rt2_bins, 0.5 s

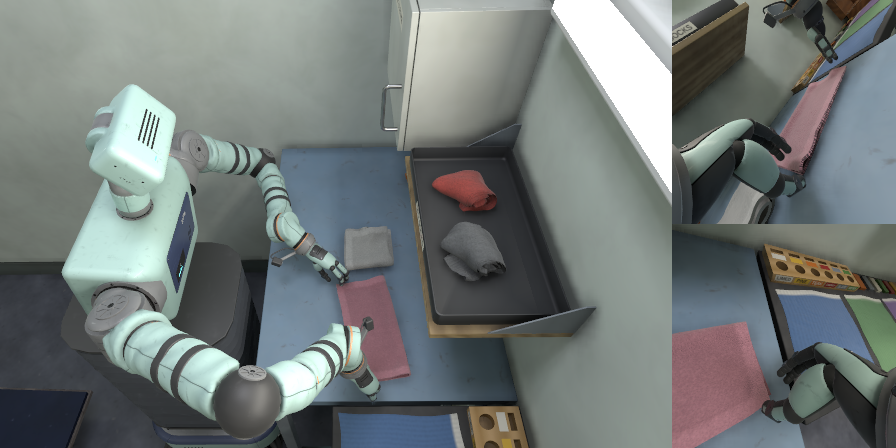R 500 -209 51, -12 40 -91, 58 -71 -39, 34, tips 13 16 104, 18 63 105, 3 63 105. L 434 65 36, 32 -16 -93, -83 43 -36, 32, tips 13 -17 104, 18 -61 105, 3 -61 105. Base. Camera 464 -589 1072, -2 63 -77, 100 0 -2

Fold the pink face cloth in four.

0 126 121 150 108 117 161 146 128 128 128 128 128 128 128 128 128 121 139 150 136 145 120 154 128 128 128 128 128 128 128 128 128 128 128 128
